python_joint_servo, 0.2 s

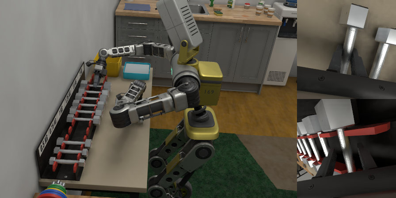R joints 68 54 -73 72 116 -67 11, 540 -250 56, 14 64 -75, 0 -76 -65, 46. L joints 75 19 -96 124 59 -93 106, 320 21 18, 24 0 -97, 1 -100 0, 19. Torso joints 373. Base. Camera 223 1333 942, 0 -86 -52, -100 -3 5
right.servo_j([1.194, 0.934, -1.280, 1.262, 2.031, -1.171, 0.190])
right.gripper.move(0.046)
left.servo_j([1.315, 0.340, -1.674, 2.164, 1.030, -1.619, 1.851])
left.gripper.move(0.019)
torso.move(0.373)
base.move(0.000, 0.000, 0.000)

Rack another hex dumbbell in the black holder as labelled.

right.servo_j([1.200, 0.947, -1.276, 1.265, 2.034, -1.189, 0.189])
left.servo_j([1.330, 0.339, -1.653, 2.174, 1.055, -1.636, 1.853])
left.gripper.move(0.000)
